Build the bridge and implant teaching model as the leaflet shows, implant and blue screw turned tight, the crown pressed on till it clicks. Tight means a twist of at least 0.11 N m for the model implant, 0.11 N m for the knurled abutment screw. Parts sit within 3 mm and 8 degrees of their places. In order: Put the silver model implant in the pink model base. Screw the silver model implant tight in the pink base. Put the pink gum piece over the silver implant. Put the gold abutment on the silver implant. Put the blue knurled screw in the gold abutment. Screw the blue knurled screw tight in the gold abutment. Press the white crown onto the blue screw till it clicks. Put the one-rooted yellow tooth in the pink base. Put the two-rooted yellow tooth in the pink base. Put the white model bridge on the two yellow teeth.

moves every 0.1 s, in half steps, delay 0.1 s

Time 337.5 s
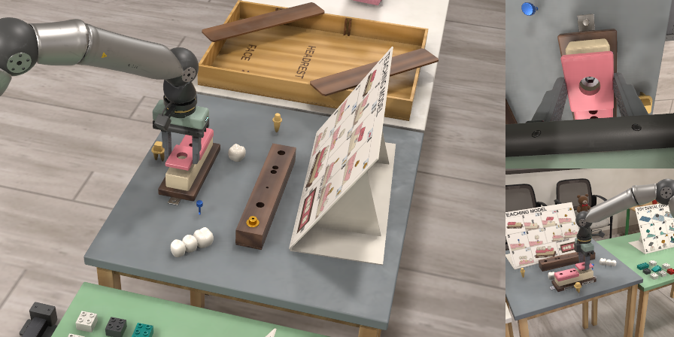C538 R473783616500600501403500526053e405688569

R500512500
R500512500
R500510500
R500512500
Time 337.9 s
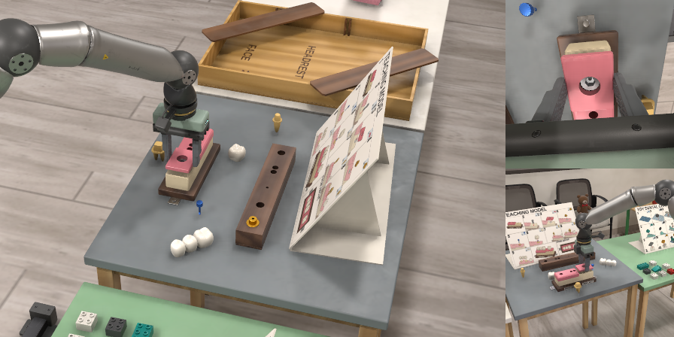C538 R473785616500600500403500526053e405689569

R500514500
R498510500
R498508500
R500504500
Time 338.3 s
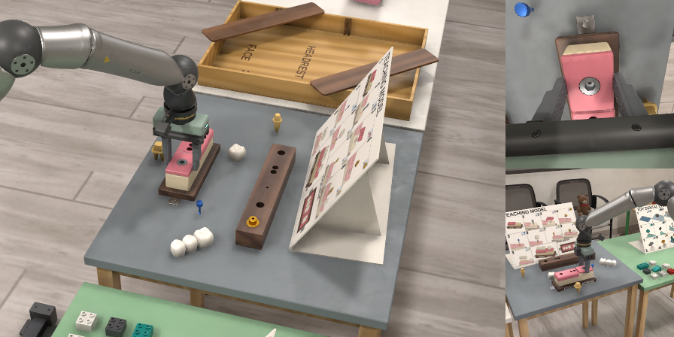C538 R473788616500600500403500526053e406689570

hold
hold
R500502500500500500512
hold
hold
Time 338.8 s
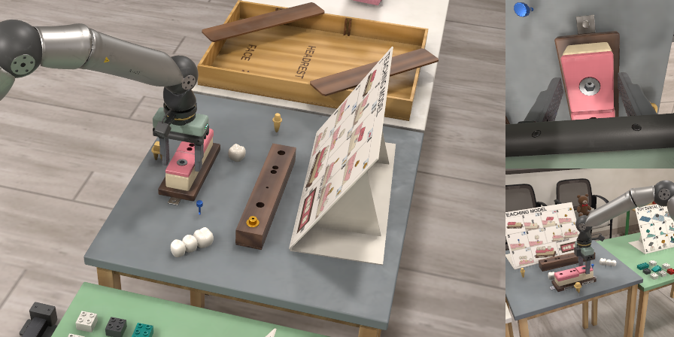C538 R473788616500600500403500526065e406689570

hold
R500488500
R502466498
R513446487496488492500
